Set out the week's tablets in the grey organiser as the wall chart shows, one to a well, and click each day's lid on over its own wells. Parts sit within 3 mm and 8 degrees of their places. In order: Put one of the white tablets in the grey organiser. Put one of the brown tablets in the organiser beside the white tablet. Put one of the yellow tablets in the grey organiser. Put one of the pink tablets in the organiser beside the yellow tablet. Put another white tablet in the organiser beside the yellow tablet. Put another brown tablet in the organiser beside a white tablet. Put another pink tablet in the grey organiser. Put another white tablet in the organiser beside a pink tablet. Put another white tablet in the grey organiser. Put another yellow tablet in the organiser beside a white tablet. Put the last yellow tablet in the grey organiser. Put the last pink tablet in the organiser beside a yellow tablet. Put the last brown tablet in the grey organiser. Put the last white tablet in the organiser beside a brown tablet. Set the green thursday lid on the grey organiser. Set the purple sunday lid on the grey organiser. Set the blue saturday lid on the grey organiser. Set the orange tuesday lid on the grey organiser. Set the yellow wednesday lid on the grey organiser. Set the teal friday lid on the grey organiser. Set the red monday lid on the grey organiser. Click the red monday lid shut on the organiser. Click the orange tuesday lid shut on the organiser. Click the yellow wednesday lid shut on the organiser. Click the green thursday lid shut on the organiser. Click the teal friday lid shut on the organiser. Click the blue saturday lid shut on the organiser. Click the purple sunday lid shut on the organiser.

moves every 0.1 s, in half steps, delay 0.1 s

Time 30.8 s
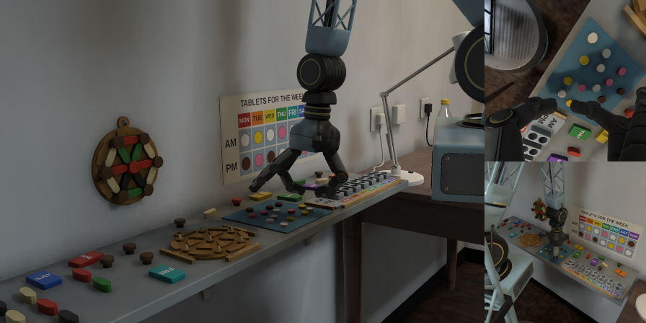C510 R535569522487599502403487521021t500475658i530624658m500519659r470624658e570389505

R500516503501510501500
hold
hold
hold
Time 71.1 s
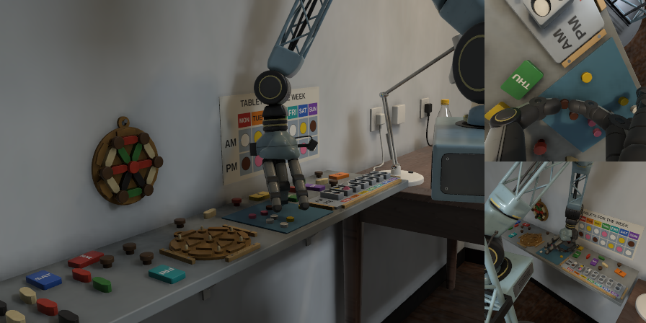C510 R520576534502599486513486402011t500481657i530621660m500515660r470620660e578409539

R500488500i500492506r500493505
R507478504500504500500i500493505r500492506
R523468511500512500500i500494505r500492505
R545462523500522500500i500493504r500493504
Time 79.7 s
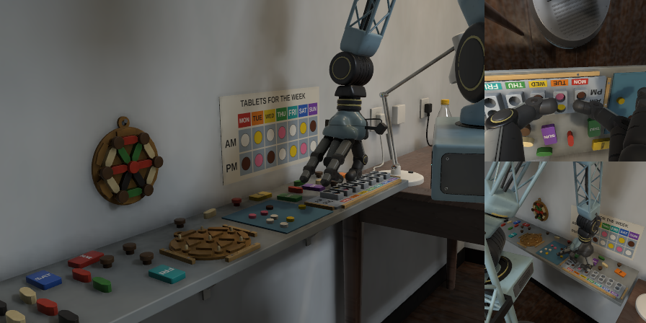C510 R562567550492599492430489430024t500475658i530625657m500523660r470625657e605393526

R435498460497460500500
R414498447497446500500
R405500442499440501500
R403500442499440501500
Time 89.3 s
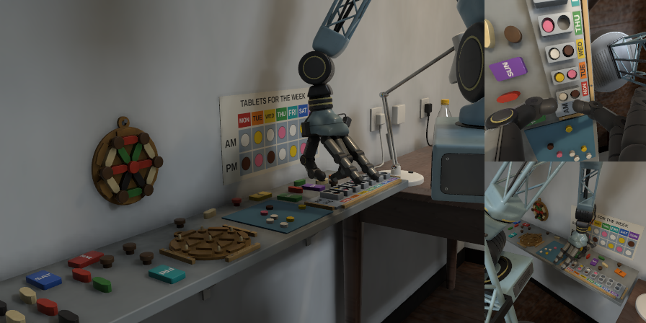C510 R548566543508599491563487423024t500475658i530623659m500522661r470625657e603400536

R428500416500464500500
R428500416500464500500
R428500416497464500500
R427500418497464500500
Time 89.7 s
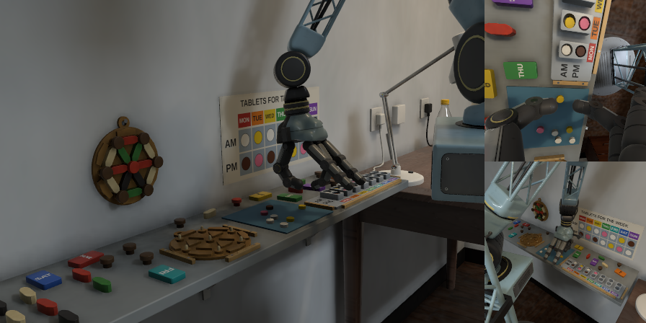C510 R534566528511599493579487440024t500475658i530623659m500522661r470625657e592400534

R428500419499464501500
R430506418500466500500
R434514422499468499500
R446520440499474499500
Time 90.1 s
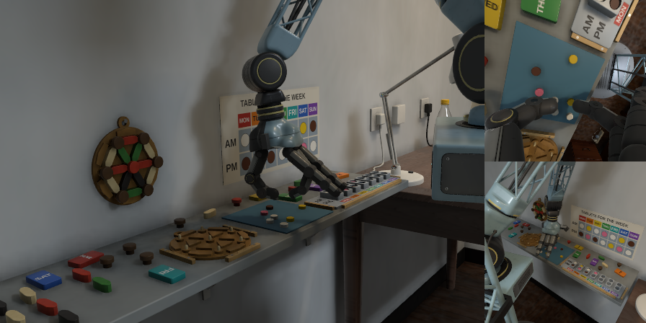C510 R517567508513599496593486466024t500475658i530623659m500522661r470625657e572405532

R465522462499482501500
R484514482
hold
R500498500500500500500
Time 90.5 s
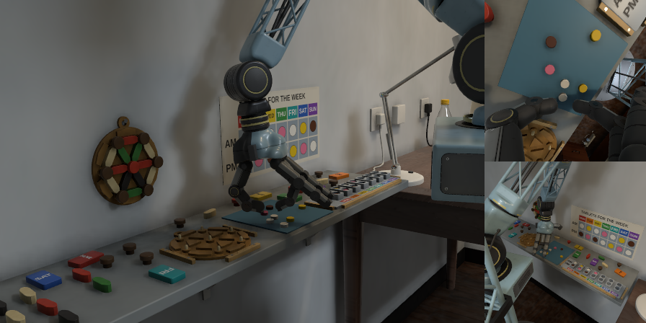C510 R512570503513599496595486473024t500475658i530623659m500522661r470625657e566408532

hold
hold
R500518500
R500534497
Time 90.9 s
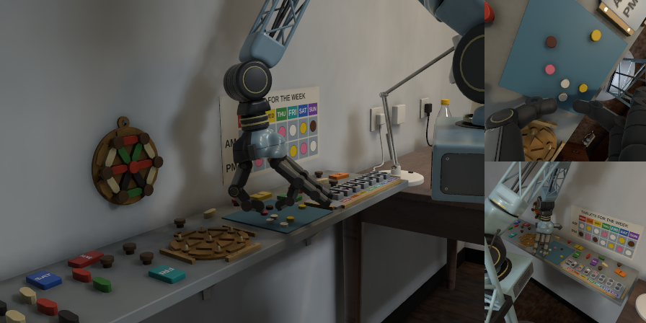C510 R512571503514599496595486473024t500475658i530623659m500522661r470625657e565409532

R499534499
R500520500
hold
hold
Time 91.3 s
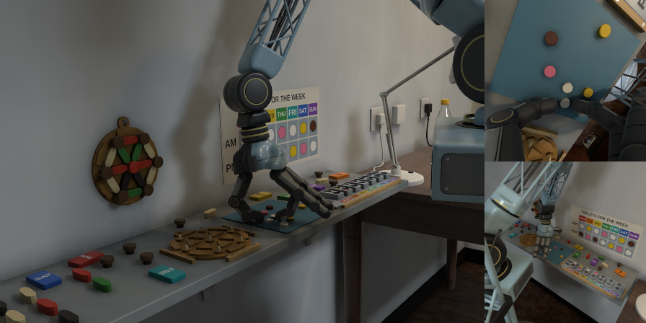C510 R512576503513599496595486473023t500475657i530623659m500522661r470625657e561412533

hold
Rt500503501i500502498m500496500
Rt500504501m500494500
Rt500504501
Rt500504500m500494499
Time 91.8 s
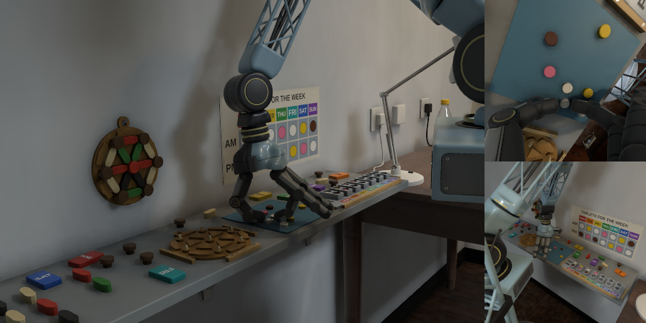C510 R512576503513599496595486473015t500479658i530622660m500517661r470625657e561412533

Rt500503500m500494500
Rt500503500m500495500
Rt500499499m500499499
Rt500501498i500501499m500497497r500497502
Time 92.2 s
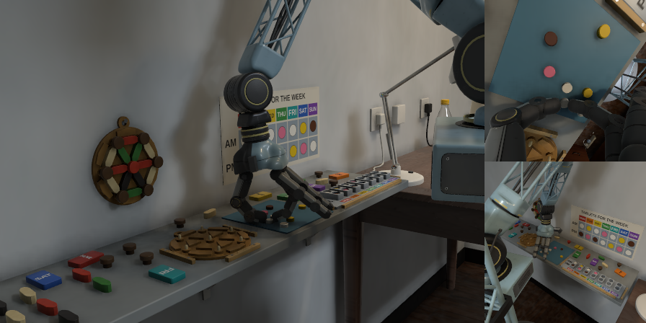C510 R512576503513599496595486473010t500481658i530622660m500514661r470625657e561412533

R500498500i500497502r500494505
R500490500t500503499i500496504m500496498r500493506
R507478507500504500500i500496503m500496499r500492506
R518468518500508500500r500492506
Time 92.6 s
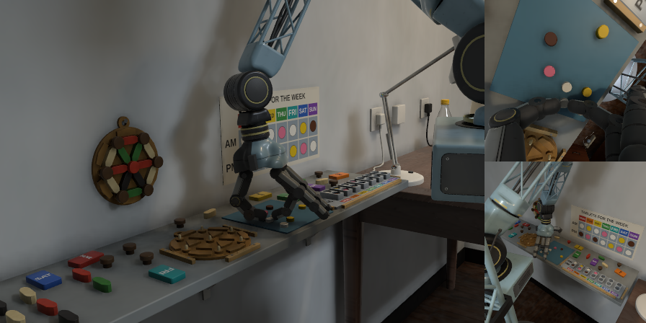C510 R513574503514599496595486472010t500480657i530616665m500514660r470617663e563410533

R537460537500516500500i500497502
R555460555500526500500t500502499i500496503r500494504
R568468565499532501500i500495503
R571484568500534503500
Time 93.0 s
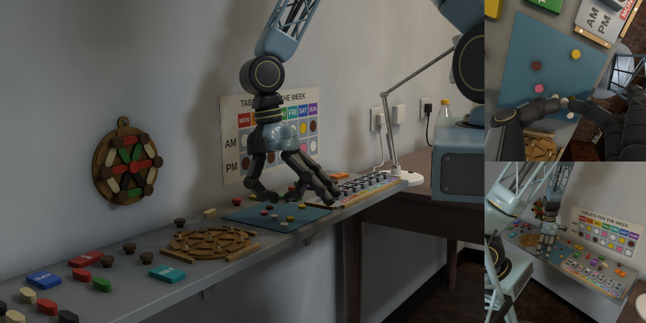C510 R521567512512599495590486459010t500480658i530612667m500514660r470610668e574404532

R569496569500532500500i500497502r500497502
R569500569501532499500i500496502r500497502
R571500571501534499500
R570500568500534500500
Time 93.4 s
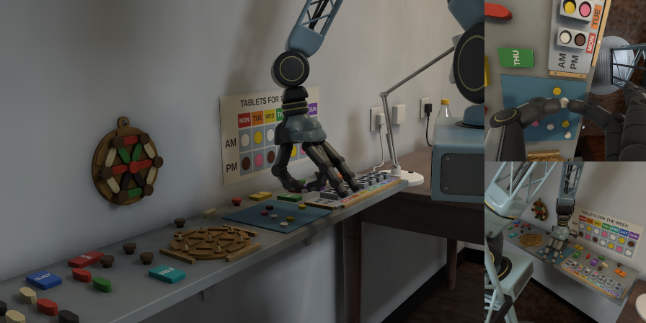C510 R536566527510599492578487439010t500480658i530607670m500514660r470606671e590400533

R569502569500532500500
R569500570503532500500
R569500570503532500500
R569500569501532499500
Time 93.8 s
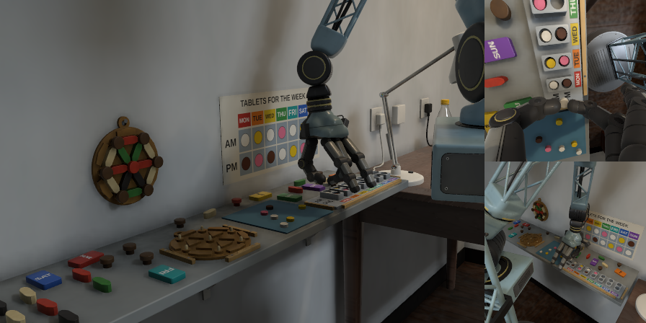C510 R553566543507599490558488420010t500480658i530606671m500514660r470606671e606398534

R569500570501532499500
R569500570501534499500
R568498568503532500500
R568500568501532501500
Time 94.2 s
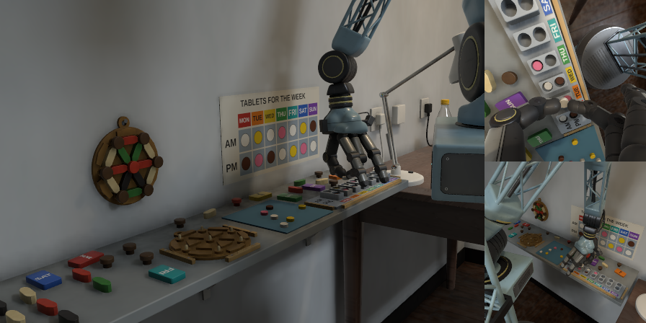C510 R568566559504599489537488408010t500480658i530606671m500514660r470606671e617399535

R556506557500526500500
R541514541501520499500
R523516523501512499500
R510506510
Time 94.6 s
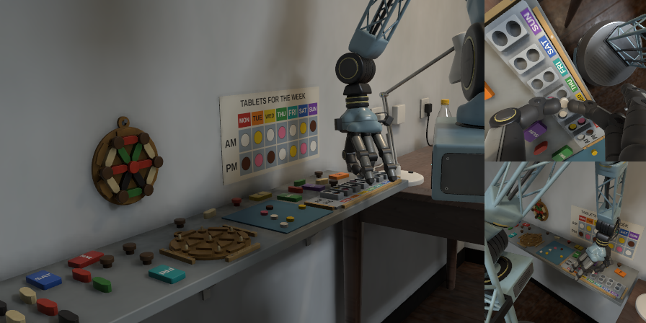C510 R577568568502599488522488403010t500480658i530606671m500514660r470606671e623401537

hold
hold
R499500499
hold
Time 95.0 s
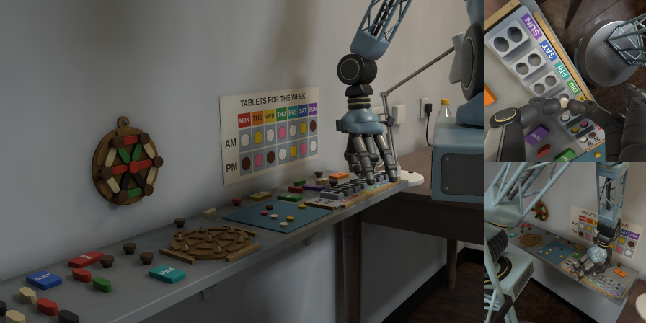C510 R578568568503599489522489403010t500480658i530606671m500514660r470606671e623401537

R499502499
R500510497
R500516497i500501500r500501499
R499516499i500502499r500502499
R499512499t500501500i500502499r500502498e503510511
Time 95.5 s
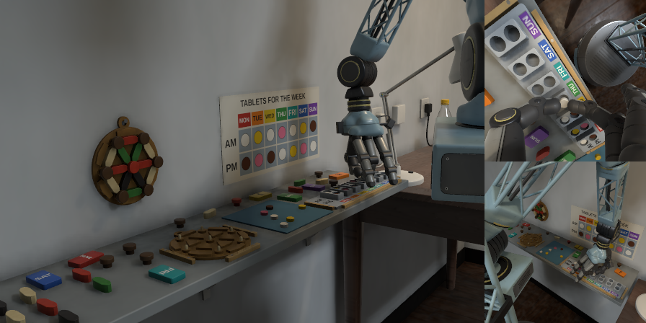C510 R578570568503599489522489403010t500480658i530606670m500514660r470606671e623402538

Ri500502499r500502498
R501502499i500502499
Rm500497498r500502499
Ri500501499
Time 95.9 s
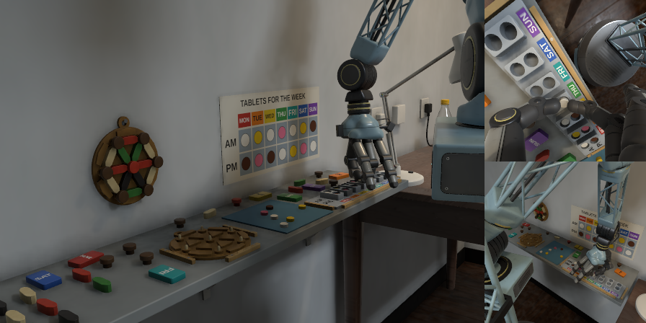C510 R578571568503599489522489403010t500480658i530609669m500513660r470608669e623403540

hold
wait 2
Rm500498499r500501500
Rt500501500m500499500r500501500
Rt500499500m500501500r500499500
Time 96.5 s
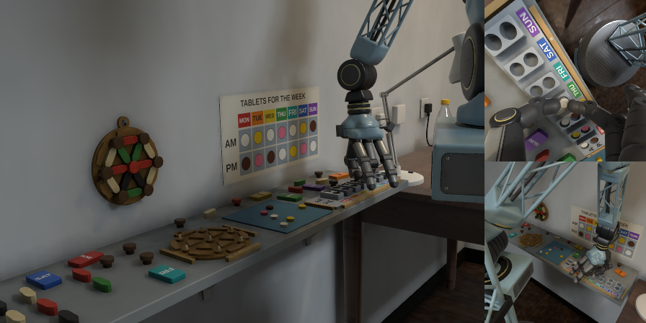C510 R578571567503599489522489403010t500480658i530610668m500513660r470610668e623403540

hold
Rt500498500m500501500
Rt500498500m500502500
Rt500495500m500504500r500501500
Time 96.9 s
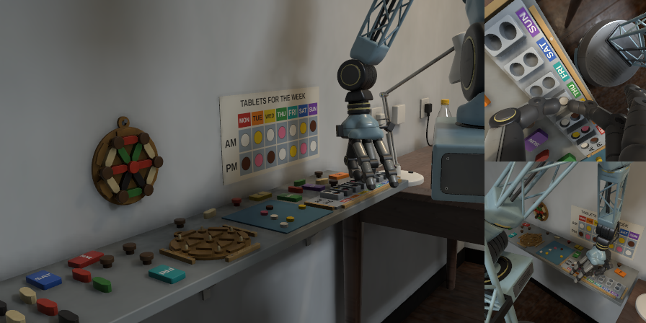C510 R578571567503599489522489403012t500479658i530610668m500515660r470609669e623403540

Rt500492501i500505497m500508500r500506497
Rt500492501i500510493r500510493
Ri500511492r500510492
Rt500496500i500509493r500505496
